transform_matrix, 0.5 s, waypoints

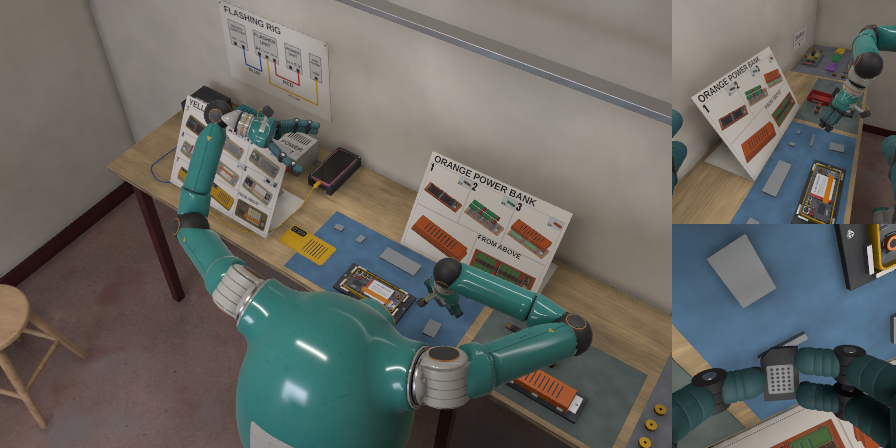R 391 -117 86, 31 9 -95, 45 86 23, 17, tips 0 -20 129, 12 14 132, -12 14 131. L 440 308 422, 24 -93 -30, -97 -24 -4, 126, tips 0 75 145, 12 -74 147, -12 -74 147. Base. Camera -651 -401 1609, 57 33 -75, 47 -88 -3
right matrix: -0.839 0.446 0.311 0.391 0.494 0.865 0.093 -0.117 -0.228 0.232 -0.946 0.086; gripper: 0.017; thumb: 0.000 -0.020 0.129; index: 0.012 0.014 0.132; middle: -0.012 0.014 0.131
left matrix: 0.033 -0.971 0.237 0.440 -0.297 -0.236 -0.925 0.308 0.954 -0.040 -0.296 0.422; gripper: 0.126; thumb: 0.000 0.075 0.145; index: 0.012 -0.074 0.147; middle: -0.012 -0.074 0.147
base: 0.000 0.000 0.000

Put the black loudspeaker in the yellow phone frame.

right matrix: -0.965 0.238 0.109 0.369 0.246 0.967 0.062 -0.008 -0.091 0.087 -0.992 0.061; gripper: 0.002; thumb: 0.000 -0.014 0.127; index: 0.012 0.008 0.129; middle: -0.012 0.011 0.129
